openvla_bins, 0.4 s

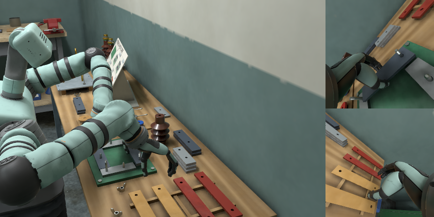R -14 174 956, 1 92 40, 99 -6 10, 53, tips 13 7 105, 18 72 105, 3 72 105. L -105 153 1287, 2 90 43, -92 18 -34, 34, tips 12 -15 105, 17 -61 105, 4 -62 106. Base. Camera 1493, -2 -92 -40

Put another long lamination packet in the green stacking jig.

128 128 128 128 128 128 168 128 128 128 128 128 128 128 128 128 129 136 131 128 128 128 60 129 128 127 128 128 128 128 128 128 128 128 128
